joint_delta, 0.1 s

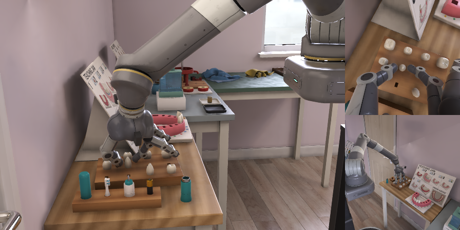R joints -67 68 -54 98 22 47 147, 605 147 55, 18 -44 -88, -88 -47 5, 25, tips 0 -25 176, 30 124 158, 0 23 178, -30 124 157. Torso joints 863. Base. Camera 410 1018 435, 8 -96 -28, -100 -8 -2

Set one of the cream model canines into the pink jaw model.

R502503502499503497501500t500500500i500500500m500500500r500499500 B500500500
